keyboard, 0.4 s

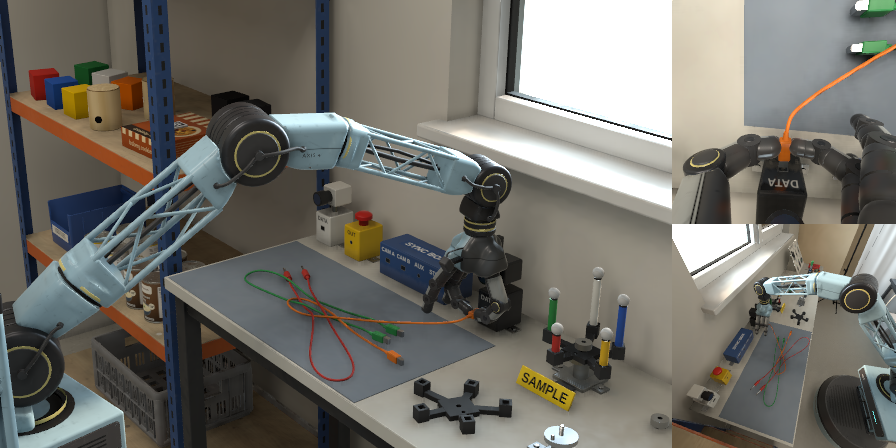R 266 910 1824, -1 100 1, -65 -1 76, 9, tips 0 -16 157, 30 95 176, 0 16 159, -30 97 176. Camera 1688, 0 37 93, 100 0 0

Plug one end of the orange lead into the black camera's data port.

> d6 f1 w5 x9
